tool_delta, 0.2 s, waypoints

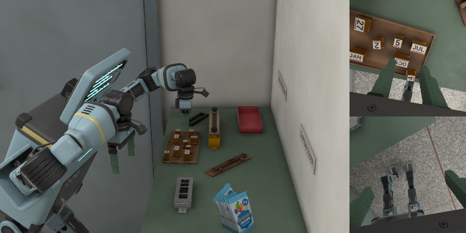R -190 713 1290, 0 100 0, -33 0 -94, 110. L 27 798 1758, 1 100 -1, -7 -1 -100, 36. Base. Camera 960, -1 40 92, 100 3 0

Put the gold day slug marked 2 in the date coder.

R500500500 L497483517500500452500 B500500500
